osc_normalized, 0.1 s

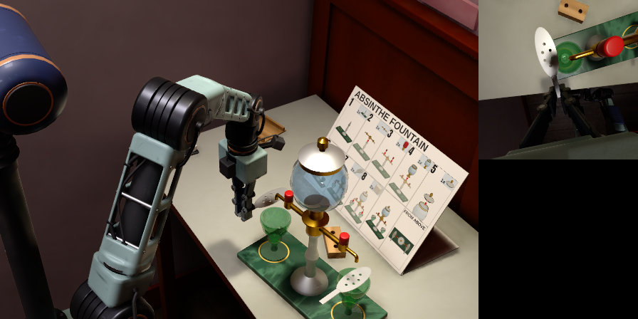R 392 272 159, 2 1 -100, 24 -97 0, 10. Base. Camera -74 -752 1222, 32 71 -63, 91 -41 0

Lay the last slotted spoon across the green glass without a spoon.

[-0.008, -0.078, -0.023, -0.002, -0.001, 0.015, 1.00, 0.000, 0.000, 0.000]
